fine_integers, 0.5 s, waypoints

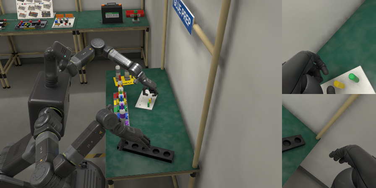R 451 -368 1022, 0 0 -100, 100 9 0, 96, tips 15 -12 123, 21 106 124, 4 106 125, -13 107 122, -28 104 102. L 612 261 816, 0 0 -100, -97 25 0, 14, tips 17 -27 106, 17 -68 108, 7 -43 74, -10 -41 66, -22 -40 59. Base. Camera 401 -1154 1898, 8 80 -60, 99 -10 0
45056,-36809,102235,21155,23204,-9,9600,1496,-1203,12307,2111,10564,12424,395,10632,12533,-1254,10668,12163,-2815,10436,10223,61189,26082,81608,19251,-24779,19,1368,1665,-2665,10637,1725,-6753,10815,668,-4313,7396,-965,-4071,6629,-2168,-3956,5920,0,0,0

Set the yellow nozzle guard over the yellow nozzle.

45040,-36809,102235,21157,23206,0,9600,1492,-1200,12307,2112,10562,12425,393,10631,12533,-1256,10666,12164,-2816,10434,10224,61251,26064,77332,19215,-24925,-55,1387,1660,-2658,10638,1723,-6757,10811,670,-4313,7406,-966,-4071,6638,-2077,-3965,5886,-3,-22,1
